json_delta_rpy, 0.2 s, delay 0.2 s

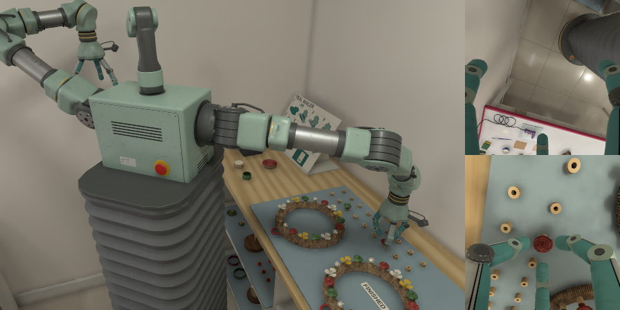R 279 -689 881, 0 0 -100, -47 88 0, 38, tips 0 -27 147, 23 13 147, -23 13 147. L 264 398 1318, 0 0 -100, 0 -100 0, 142, tips 0 82 147, 71 -41 147, -71 -41 147. Base. Camera -695 -488 1657, 83 30 -48, 34 -94 -1

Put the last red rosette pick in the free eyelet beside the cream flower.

{"right": {"position": {"x": 0.0, "y": 0.4, "z": -6.8}}}
